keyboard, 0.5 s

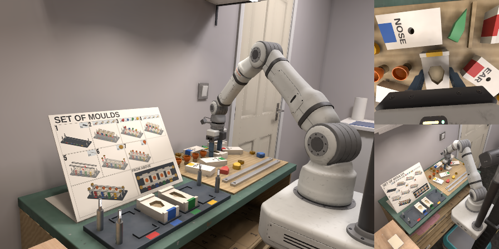R 159 379 1307, 0 100 0, 62 0 78, 58. Base. Camera 1286, 1 18 98, 100 -6 0

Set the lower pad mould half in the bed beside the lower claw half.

> a4 r38 s12 q5 x6
